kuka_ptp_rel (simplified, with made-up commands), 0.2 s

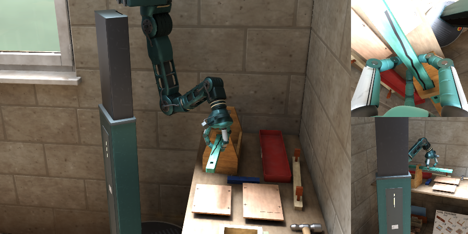R joints 66 8 120 -18 -91 -157, 203 -355 182, 2 -1 -100, 10 100 -1, 35, tips 0 -24 150, 26 15 152, -20 11 150. Torso joints 777. Base. Camera -508 -1660 921, 34 86 -38, 93 -38 -1

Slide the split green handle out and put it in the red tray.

PTP_REL {A1 5.14, A2 3.16, A3 -4.25, A4 3.12, A5 2.17, A6 -3.68}
GRIP(20.1)
